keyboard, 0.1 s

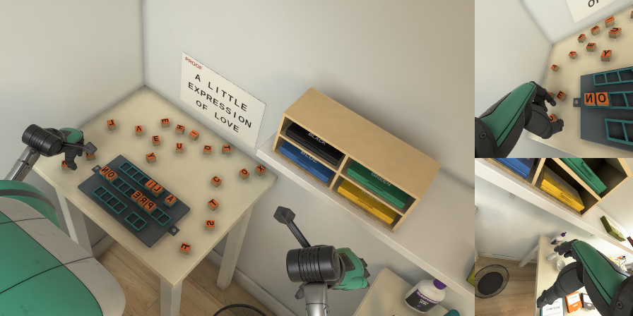R 276 787 354, 0 100 0, 88 0 47, 96, tips 15 -12 123, 21 106 124, 4 106 125, -13 107 122, -28 104 102. L -307 1006 764, 1 100 0, -10 0 -99, 19, tips 16 -23 124, 15 -71 125, 6 -44 72, -10 -40 64, -21 -39 58. Base. Camera 1060, 10 77 63, 99 -13 0

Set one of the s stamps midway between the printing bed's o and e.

L> a8 f4 w1 q3 x1
